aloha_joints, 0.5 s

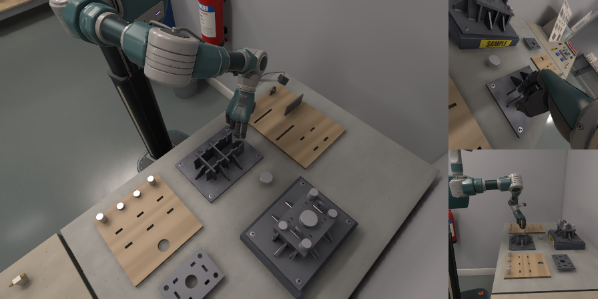R joints 96 9 -123 95 -99 97 -18, 496 -51 945, 1 -7 -100, 23 -97 7, 20, tips 15 29 124, 24 64 126, 6 64 125, -10 40 64, -21 39 57. Torso joints 778. Base. Camera 729 -512 1641, -30 44 -84, 85 53 -2
[1.681, 0.163, -2.153, 1.657, -1.728, 1.686, -0.309, 0.21, 0.015, 0.029, 0.124, 0.024, 0.064, 0.126, 0.006, 0.064, 0.125, -0.010, 0.040, 0.064, -0.021, 0.039, 0.057, 0.778, 0.000, 0.000, 0.000]

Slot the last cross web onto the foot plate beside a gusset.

[1.620, -0.039, -2.075, 1.495, -1.996, 1.592, -0.723, 0.21, 0.015, 0.030, 0.124, 0.024, 0.064, 0.125, 0.006, 0.064, 0.125, -0.010, 0.040, 0.066, -0.021, 0.039, 0.059, 0.779, 0.000, 0.000, 0.000]
